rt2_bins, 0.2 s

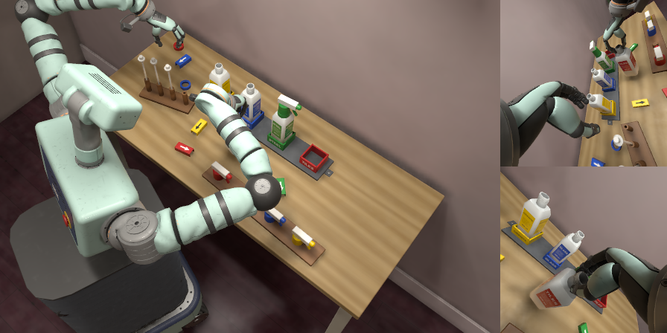R 502 40 197, 1 0 -100, 96 29 1, 18, tips 13 23 104, 20 54 105, 5 53 106. L 427 309 306, 0 0 -100, -87 50 0, 40, tips 12 -13 105, 20 -66 105, 6 -66 105. Base. Camera 75 -755 1385, 27 45 -85, 86 -51 0

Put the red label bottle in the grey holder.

0 127 92 133 127 129 133 246 128 131 127 128 127 128 128 127 128 128 128 128 128 128 128 127 128 128 128 128 128 128 128 128 128 128 128 128
